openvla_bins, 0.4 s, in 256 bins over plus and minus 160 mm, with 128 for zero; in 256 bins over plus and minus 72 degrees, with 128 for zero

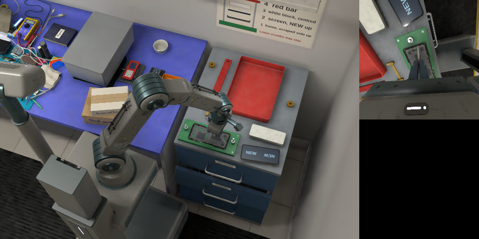R 161 55 1826, 5 50 87, -55 74 -39, 4. Base. Camera 1689, -4 -51 -86

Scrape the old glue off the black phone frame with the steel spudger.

128 127 129 127 116 108 1 128 128 128
